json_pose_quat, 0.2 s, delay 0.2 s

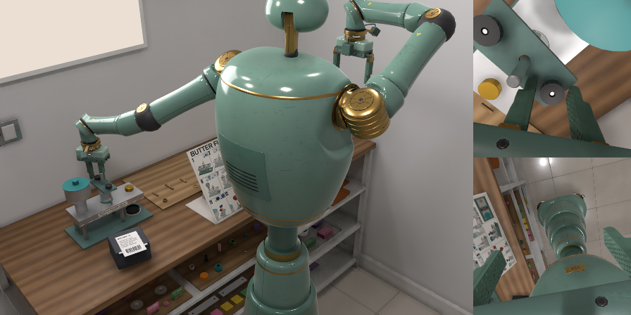R 347 26 582, 0 0 -100, 0 -100 0, 110. L -299 671 198, 0 0 -100, -55 83 0, 34. Base. Camera -934 -829 1113, 58 65 -48, 73 -68 -3
{"right": {"position": [0.347, 0.026, 0.582], "rotation": [0.000, -1.000, 0.000, 0.001], "gripper": 0.110}, "left": {"position": [-0.299, 0.671, 0.198], "rotation": [0.000, 0.288, -0.958, -0.001], "gripper": 0.034}, "base": [0.000, 0.000, 0.000]}

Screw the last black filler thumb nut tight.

{"left": {"rotation": [0.001, 0.456, -0.890, 0.001]}}
